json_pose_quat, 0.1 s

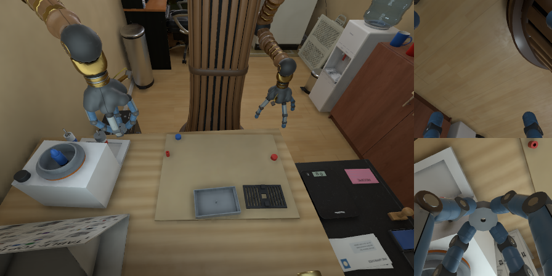R 566 -391 996, 0 0 -100, 94 35 0, 33, tips 0 -26 178, 26 0 178, 0 26 179, -26 -1 179. L 201 322 751, 0 11 -99, 20 -97 -10, 195, tips 0 110 179, 110 0 179, 0 -110 179, -110 0 179. Base. Camera 1036 -111 1492, -65 4 -76, 1 100 4
{"right": {"position": [0.566, -0.391, 0.996], "rotation": [0.002, -0.572, -0.820, 0.000], "gripper": 0.033, "thumb": [0.000, -0.026, 0.178], "index": [0.026, 0.000, 0.178], "middle": [0.000, 0.026, 0.179], "ring": [-0.026, -0.001, 0.179]}, "left": {"position": [0.201, 0.322, 0.751], "rotation": [0.053, -0.993, -0.102, -0.004], "gripper": 0.195, "thumb": [0.000, 0.110, 0.179], "index": [0.110, 0.000, 0.179], "middle": [0.000, -0.110, 0.179], "ring": [-0.110, 0.000, 0.179]}, "base": [0.000, 0.000, 0.000]}

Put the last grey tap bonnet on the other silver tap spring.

{"right": {"position": [0.563, -0.444, 1.006], "rotation": [0.000, -0.523, -0.852, 0.003], "gripper": 0.018, "thumb": [0.000, -0.013, 0.172], "index": [0.009, 0.000, 0.169], "middle": [-0.001, 0.008, 0.169], "ring": [-0.007, -0.001, 0.169]}, "left": {"position": [0.201, 0.322, 0.752]}}
